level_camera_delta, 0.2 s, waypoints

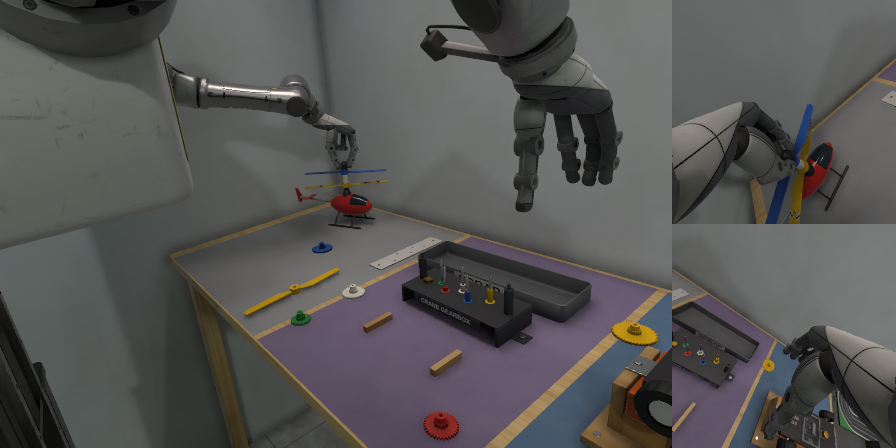R 226 150 464, 0 100 0, 83 0 56, 104, tips 9 -10 133, 25 112 135, 7 113 135, -11 113 131. L -8 248 1170, 0 100 0, -88 0 -47, 12, tips 16 -35 134, 26 -63 135, 7 -64 135, -11 -44 66. Base. Camera 424, -4 34 94, 99 12 0

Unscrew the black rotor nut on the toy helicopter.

R500500500500500500500 L501504500500469500488t501486496i499507498m500505498r500500497 B500500500
